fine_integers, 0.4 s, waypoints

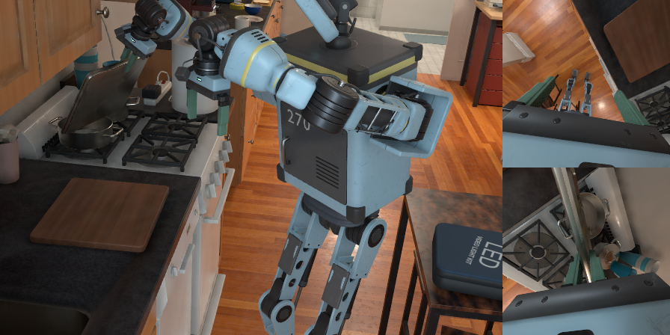R 351 -575 293, 20 -43 -88, 38 -80 47, 14. L 455 15 333, 0 0 -100, 0 -100 0, 110. Camera 1245 1122 876, -58 -69 -43, -78 62 6
35070,-57466,29330,25903,5810,1376,1370,45530,1466,33329,31399,15,35,11000

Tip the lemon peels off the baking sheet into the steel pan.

36395,-62443,30938,27531,7791,976,0,45547,1518,33309,31401,16,30,11000
